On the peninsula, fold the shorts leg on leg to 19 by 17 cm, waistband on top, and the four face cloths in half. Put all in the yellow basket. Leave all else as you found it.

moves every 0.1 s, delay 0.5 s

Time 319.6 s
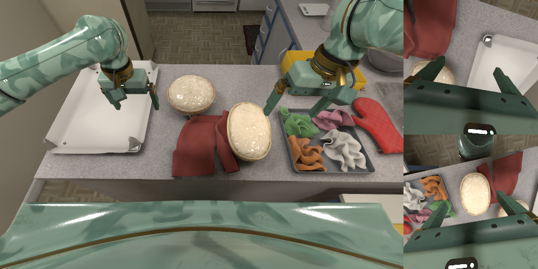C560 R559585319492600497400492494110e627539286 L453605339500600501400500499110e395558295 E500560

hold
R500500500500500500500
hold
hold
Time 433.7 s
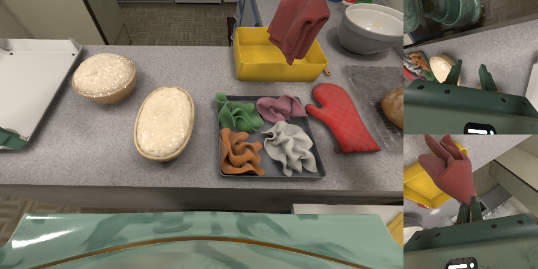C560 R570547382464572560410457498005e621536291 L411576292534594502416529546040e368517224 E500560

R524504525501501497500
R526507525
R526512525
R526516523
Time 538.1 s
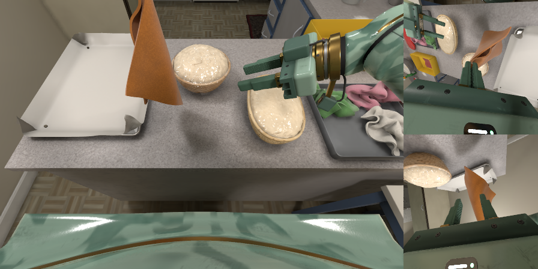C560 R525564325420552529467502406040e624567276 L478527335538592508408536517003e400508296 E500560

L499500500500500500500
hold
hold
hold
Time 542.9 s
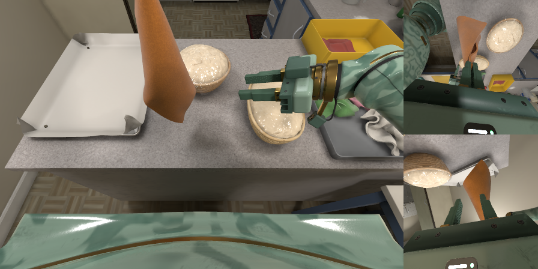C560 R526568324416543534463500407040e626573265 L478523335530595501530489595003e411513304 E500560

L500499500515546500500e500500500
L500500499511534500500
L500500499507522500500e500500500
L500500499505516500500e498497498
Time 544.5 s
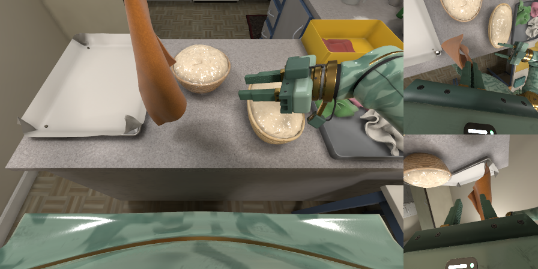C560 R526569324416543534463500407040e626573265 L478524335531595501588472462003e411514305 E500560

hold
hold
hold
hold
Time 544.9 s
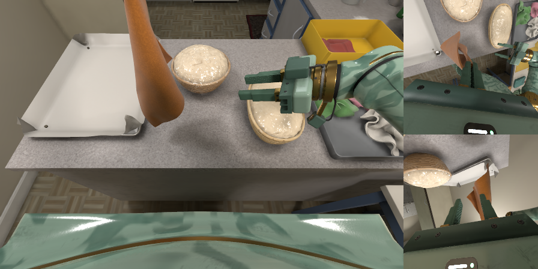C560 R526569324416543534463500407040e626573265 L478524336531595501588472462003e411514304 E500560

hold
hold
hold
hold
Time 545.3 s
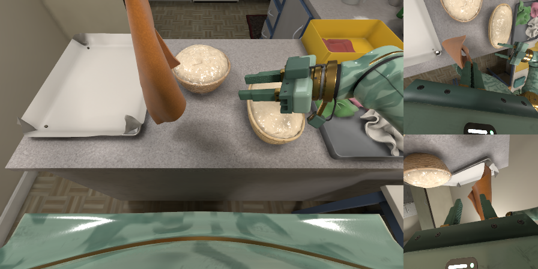C560 R526569324416543534463500407040e626573265 L478524336531595501588472462003e411514304 E500560

hold
hold
hold
hold
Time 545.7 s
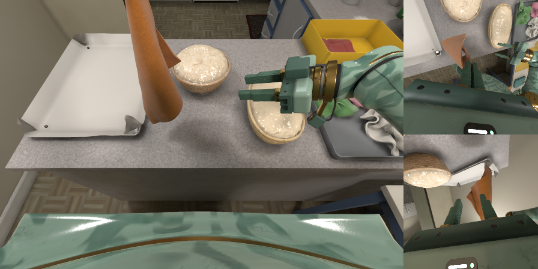C560 R526569324416543534463500407040e626573265 L478524336531595501588472462003e411514304 E500560

hold
hold
hold
hold
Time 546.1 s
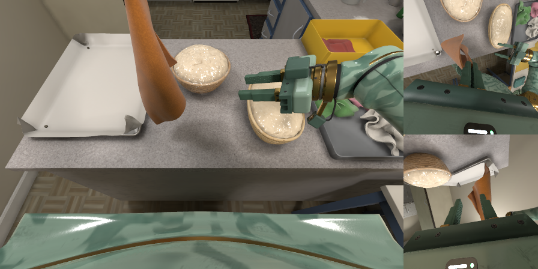C560 R526569324416543534463500407040e626573265 L478524336531595501588472462003e411514304 E500560

hold
hold
hold
hold
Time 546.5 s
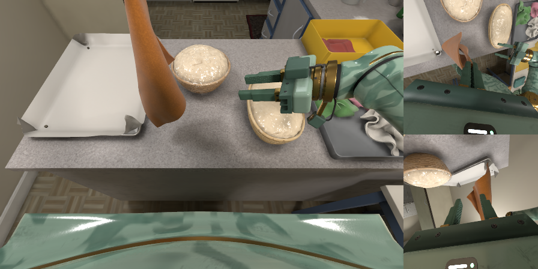C560 R526569324416543534463500407040e626573265 L478524336531595501588472462003e411514304 E500560

hold
hold
hold
hold
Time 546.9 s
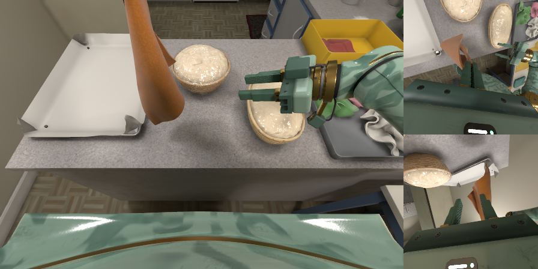C560 R526569324416543534463500407040e626573265 L478524336531595501588472462003e411514304 E500560

hold
hold
hold
R489497516502495501500
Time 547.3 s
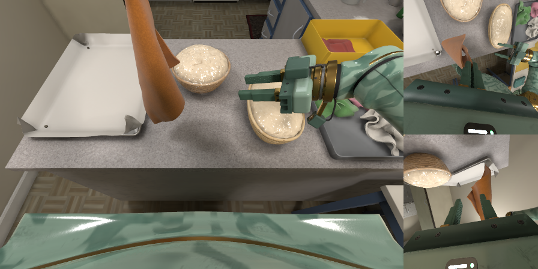C560 R526569324416543534463500407040e626573265 L478524336531595501588472462003e411514304 E500560

R477495531505489501500
R470495536506486500500e462513544
R471496534506486500500
R472496530506486501500
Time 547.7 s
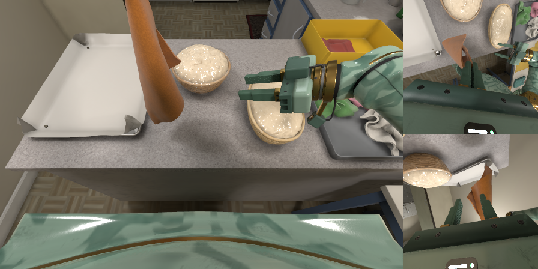C560 R526569324416543534463500407040e626573265 L478524336531595501588472462003e411514304 E500560

R473496526506487501500
R473497523506487500500
R474498520506486500500
R475498516506486501500
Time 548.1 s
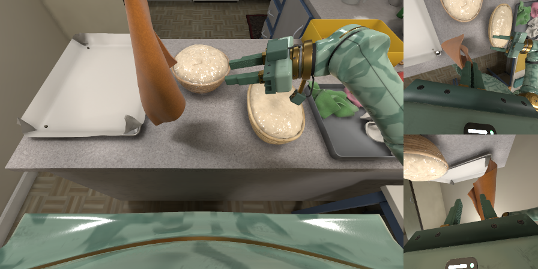C560 R517567336411540523478506403040e616577277 L478524335531595501588472462003e411513304 E500560

R476498512506487501500
R476499506506487500500
R476500503506488500500
R475502500504492500500
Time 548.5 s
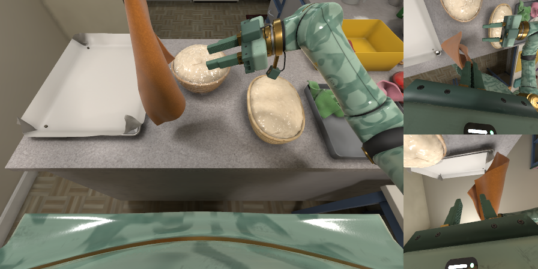C560 R505566347408538507498514401040e601577291 L478524335531595501588472462003e411513304 E500560

R474505498
R474508496
R475510495500501500497
R480509496
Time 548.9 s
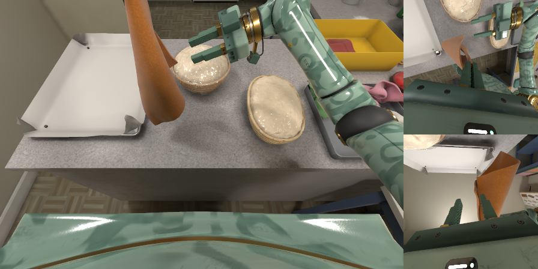C560 R495565351408537491518522404040e587573301 L478524335531595501588472462003e411513304 E500560

R486507498
R494504499
R498501499
R500500499
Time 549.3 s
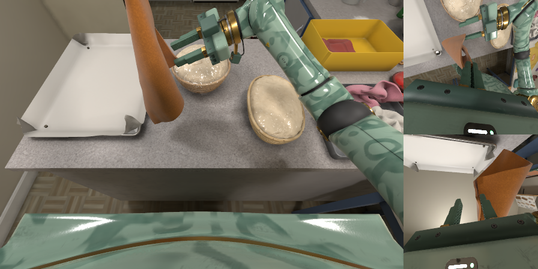C560 R484568350408537487523525406039e577573304 L478524335531595501588472462003e411513304 E500560

R500500499500500500482
hold
hold
hold
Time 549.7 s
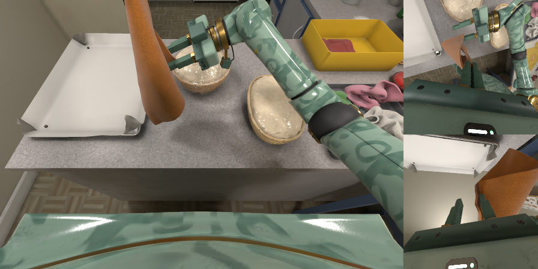C560 R479571350408537488522525406037e573575303 L478524335531595501588472462003e411513304 E500560

R500499499500500500481
hold
hold
hold
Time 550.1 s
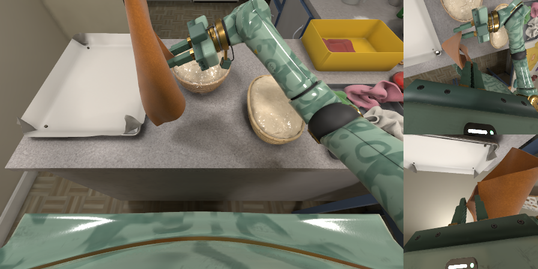C560 R479571349408537488522525406019e573575303 L478524335531595501588472462003e411513304 E500560

hold
hold
hold
hold
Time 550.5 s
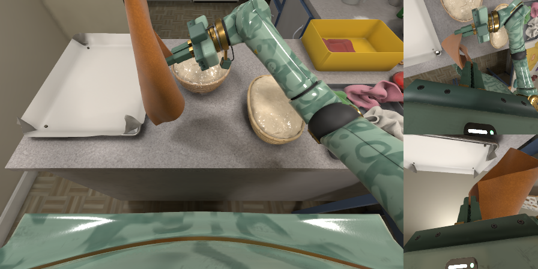C560 R479571349408537488522525406003e573575303 L478524335531595501588472462003e411513304 E500560

R509498497498502496500 L498502497501505501500e496497497
R517495494497504491500 L496505495503510501500
R521494491496504489500 L496507493504511501500
R520494490496504488500 L496508493503511501500
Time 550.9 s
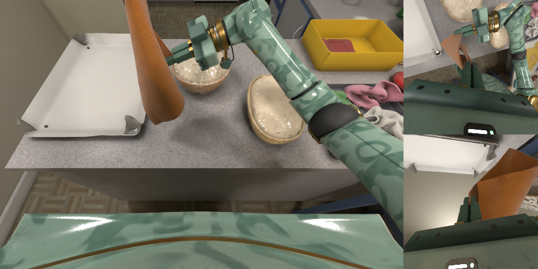C560 R479571349408537488522525406003e573575303 L478524335531595501588472462003e411513304 E500560

R519494490496504488500 L496509493503512502500e494505498
R519494490496504488500 L496509493503512501500e492502496
R519493489496504489500 L496509492503511501500e492502496
R518494489496504489500 L496509491503511501500e494506498
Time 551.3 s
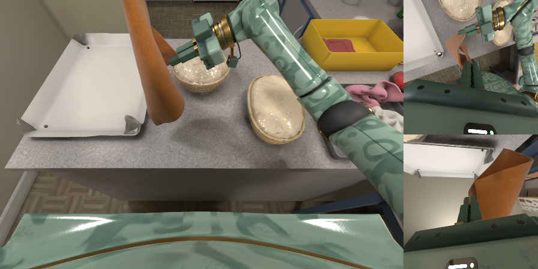C560 R483570348411544491520520404003e577573303 L477525334530595501585474454003e409513304 E500560

R518493489496504488500 L496509491503511501500e494508499
R518493488496504488500 L496511492503512501500
R517493487496505488500 L497511491503512502500
R516493487496504488500 L498511491503512502500e494507498
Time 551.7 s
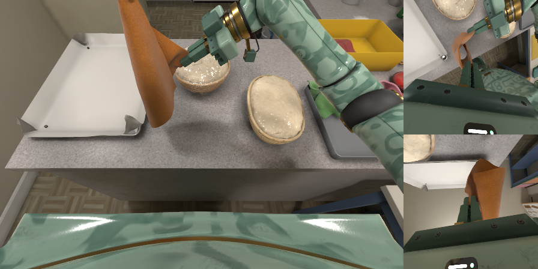C560 R492567344419559493516512402003e586566305 L475529331528596501576478439003e407516303 E500560

R516492486497503488500 L498511490503512501500e492504496
R516492486499502487500 L497512490503513501500
R516492485500501487500 L497513489503514501500
R516492485500500487500 L497514489503514502500
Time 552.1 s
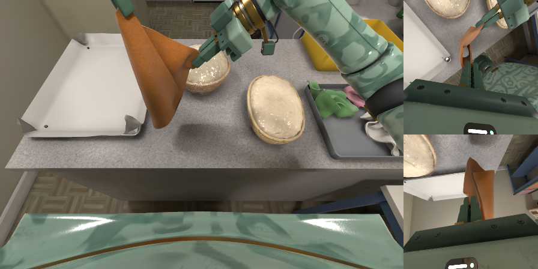C560 R500565339430571495511504401003e593557306 L474534328527596501565483426003e404519302 E500560

R515492484500500486500 L498514489503514502500e495508498
R515492483501501486500 L498514489503514501500e493505496
R514491482501501487500 L498515487503513501500e494509497
R514491482500501487500 L498516487503513501500
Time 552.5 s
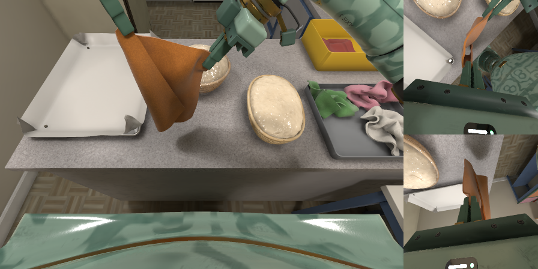C560 R506562334443582497507500400003e597547307 L473539324525597501551488415003e401522301 E500560

R514490482500501486500 L499516487503514502500
R512491483500501487500 L499516488503513502500
R507494489500500492500 L499510492502508501500
hold
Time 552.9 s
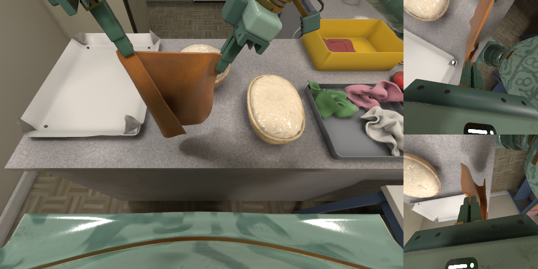C560 R513558327460592499505501400003e599536307 L472545320523597501532493406003e399526300 E500560

R502499500
hold
R501499500500500500500
hold
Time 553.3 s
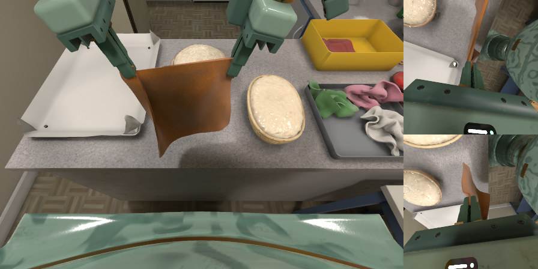C560 R518555320478597500504501400003e599524307 L472552315521598501514498401003e398531300 E500560

hold
hold
hold
hold
